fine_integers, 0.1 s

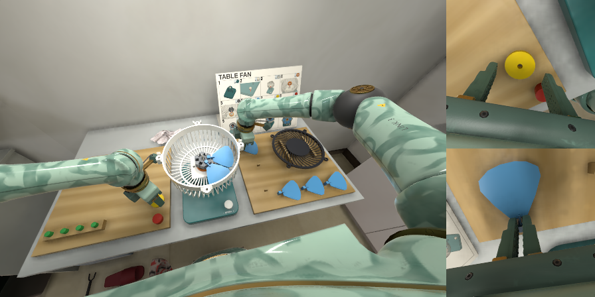R 535 -197 826, 0 0 -100, -100 3 0, 8. L 373 183 843, 0 0 -100, -74 -67 0, 66. Base. Camera 139 -17 1367, 59 -13 -79, -22 -98 0
53467,-19733,82600,21919,-22488,16,789,37323,18305,84333,28735,-12681,36,6614,0,0,0

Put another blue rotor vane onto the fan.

53456,-19716,82952,21919,-22494,22,0,37316,18311,84332,28734,-12679,37,6614,-3,10,4
